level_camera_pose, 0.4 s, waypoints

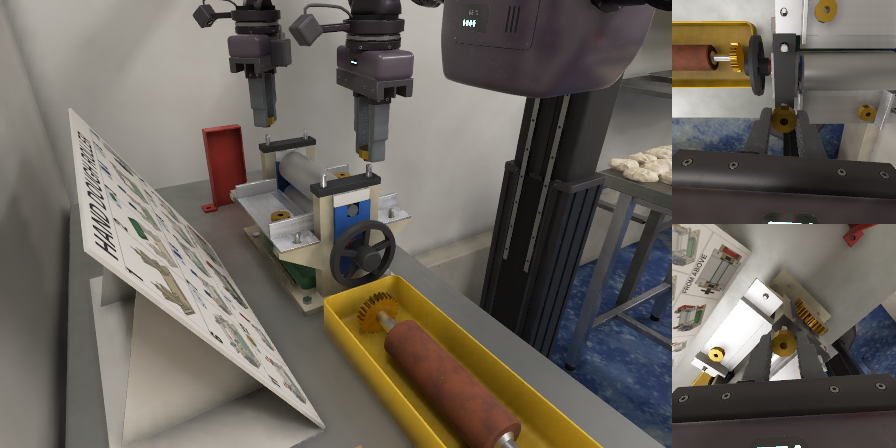R -114 164 678, 0 100 0, 24 0 97, 26. L 43 172 535, 0 100 0, -40 0 92, 26. Base. Camera 391, 0 47 88, 100 1 0
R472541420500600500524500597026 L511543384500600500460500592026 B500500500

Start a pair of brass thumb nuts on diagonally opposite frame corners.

R471543420500600500520500598018 L511543384500600500460500592018
